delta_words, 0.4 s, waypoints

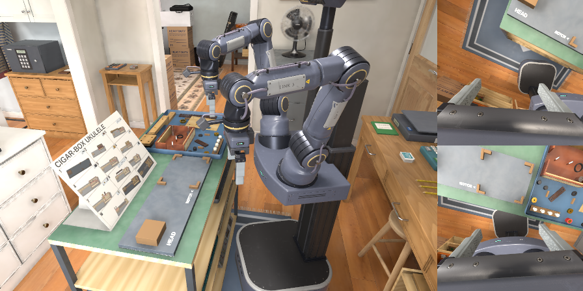R -40 451 1058, 0 100 0, -14 0 99, 110. L 39 453 647, 0 100 0, -14 0 99, 110. Base. Camera 1606, -1 51 86, 100 2 0

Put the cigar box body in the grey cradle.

R left 16 up 15 away 32 ccw 9 close 17 L right 21 away 36 ccw 9 B500500500
